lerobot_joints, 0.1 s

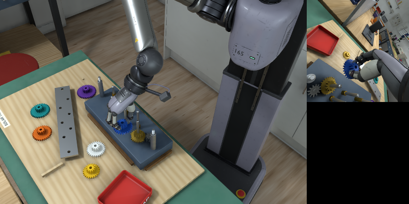R joints 133 44 39 115 -110 -60 95, 521 -172 1018, 0 -1 -100, 93 -37 0, 18, tips 13 24 104, 21 54 105, 5 54 105, -8 36 47. Torso joints 815. Base. Camera 928 239 1730, -54 -40 -74, -60 80 1
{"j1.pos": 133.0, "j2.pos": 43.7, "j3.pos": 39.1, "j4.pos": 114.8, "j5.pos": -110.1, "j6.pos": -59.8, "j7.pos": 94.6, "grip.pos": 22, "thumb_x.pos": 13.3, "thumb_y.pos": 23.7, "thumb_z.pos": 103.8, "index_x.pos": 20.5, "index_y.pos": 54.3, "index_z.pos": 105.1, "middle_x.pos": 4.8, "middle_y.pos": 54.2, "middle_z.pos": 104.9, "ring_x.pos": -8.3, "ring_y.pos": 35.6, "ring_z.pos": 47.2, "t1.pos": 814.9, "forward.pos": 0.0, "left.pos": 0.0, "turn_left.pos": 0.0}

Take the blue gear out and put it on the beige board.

{"j1.pos": 121.5, "j2.pos": 38.0, "j3.pos": 39.6, "j4.pos": 104.5, "j5.pos": -115.5, "j6.pos": -53.7, "j7.pos": 97.7, "grip.pos": 3, "thumb_x.pos": 14.3, "thumb_y.pos": 42.6, "thumb_z.pos": 98.1, "index_x.pos": 18.5, "index_y.pos": 44.3, "index_z.pos": 102.1, "middle_x.pos": 4.8, "middle_y.pos": 45.2, "middle_z.pos": 101.9, "ring_x.pos": -9.1, "ring_y.pos": 36.2, "ring_z.pos": 46.5, "t1.pos": 815.4, "forward.pos": -0.1, "left.pos": 0.0, "turn_left.pos": 0.0}
